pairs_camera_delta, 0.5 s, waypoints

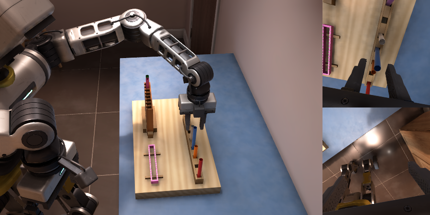R -188 181 632, 0 75 66, -26 64 -72, 110. L 110 60 1109, -1 75 66, 100 -5 7, 36. Base. Camera 1754, 0 -75 -66

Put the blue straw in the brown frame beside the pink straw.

R: position x=+0 y=+0 z=+0 | L: position x=+2 y=+20 z=+16 rotation rx=-0.2 ry=+0.3 rz=-0.3 | base forward=+0 left=+0 turn_left=+0.0
